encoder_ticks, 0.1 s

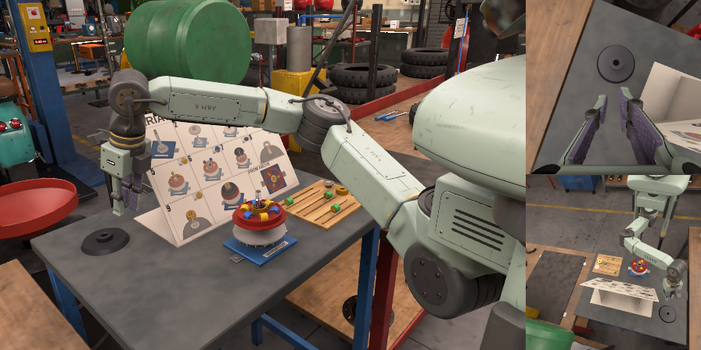R joints 14 110 -81 80 -81 90 37, 772 300 116, 23 13 -96, 51 -86 1, 19. Torso joints 568. Camera 11 487 500, 74 -53 -41, -59 -81 -3
2207,3304,1128,2955,1125,3072,2474,19,568

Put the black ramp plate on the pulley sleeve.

2139,3280,1088,2838,1081,3031,2433,19,568
